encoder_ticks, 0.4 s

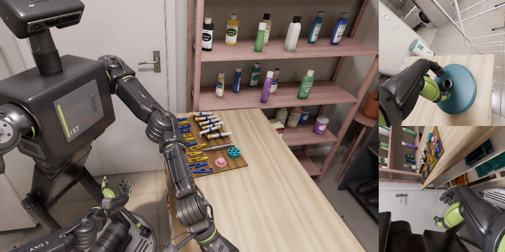R joints 35 59 -84 122 -52 31 -154, 190 -23 98, -68 73 6, 56 58 -59, 49, tips 15 15 124, 21 79 125, 4 79 125, -12 80 122, -27 82 110. L joints 71 -18 -85 31 42 -52 48, 624 -150 50, 3 1 -100, -97 25 -3, 49, tips 15 -15 124, 24 -79 125, 7 -79 125, -10 -40 66, -21 -39 60. Torso joints 462. Base. Camera 651 -444 759, -32 74 -59, 91 41 2
2448,2717,1095,3435,1461,2405,299,49,15,15,124,21,79,125,4,79,125,-12,80,122,-27,82,110,2860,1838,1086,2404,2529,1457,2595,49,15,-15,124,24,-79,125,7,-79,125,-10,-40,66,-21,-39,60,462,0,0,2048

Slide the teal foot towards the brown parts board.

2448,2717,1096,3435,1461,2405,299,50,15,15,124,21,80,125,4,79,125,-12,79,122,-27,82,110,2849,1819,1094,2362,2540,1472,2571,49,15,-15,124,24,-78,125,7,-79,125,-10,-40,66,-21,-39,60,462,0,0,2048
